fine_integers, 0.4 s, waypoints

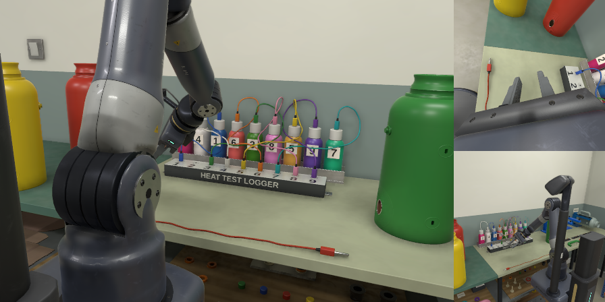R 457 159 155, 27 71 -65, 87 12 49, 36. Base. Camera -308 -289 375, 92 31 -25, 32 -95 2
45705,15866,15458,-15522,-21821,-11883,3565,0,0,0

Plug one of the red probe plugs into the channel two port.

37347,23014,7321,-16648,-16720,-9192,3566,0,-5,-1
